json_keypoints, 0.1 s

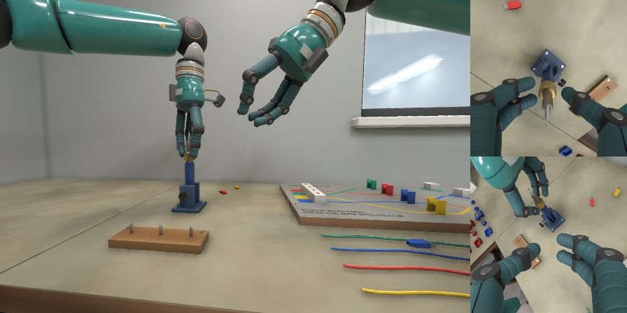R 515 19 184, 19 65 -74, 75 -58 -32, 19, tips 0 -19 146, 12 18 147, -12 17 146. L 557 153 113, -1 1 -100, -80 -60 0, 30, tips 0 24 145, 12 -24 146, -12 -21 146. Base. Camera 188 11 123, 99 12 -6, 12 -99 0
{"right": {"points": [492.4, -58.6, 273.1, 500.1, 30.3, 190.4, 529.4, 7.6, 178.0], "thumb": [0.0, -18.6, 145.6], "index": [11.5, 18.0, 147.1], "middle": [-11.5, 17.2, 146.4]}, "left": {"points": [558.1, 151.8, 232.6, 537.3, 138.2, 112.6, 577.2, 168.2, 112.6], "thumb": [0.0, 24.3, 145.2], "index": [11.5, -24.1, 146.4], "middle": [-11.5, -21.3, 145.6]}, "base": [0.0, 0.0, 0.000]}

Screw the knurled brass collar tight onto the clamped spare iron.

{"right": {"points": [492.3, -58.6, 273.2, 499.8, 30.3, 190.6, 529.4, 7.5, 178.1], "thumb": [0.0, -18.7, 145.5], "index": [11.5, 18.1, 147.1], "middle": [-11.5, 16.8, 145.8]}, "left": {"points": [558.2, 151.9, 264.8, 531.2, 133.5, 144.8, 583.7, 173.0, 144.9], "thumb": [0.0, 31.1, 145.0], "index": [11.5, -30.0, 146.3], "middle": [-11.5, -32.0, 146.6]}, "base": [0.0, -0.2, 0.001]}
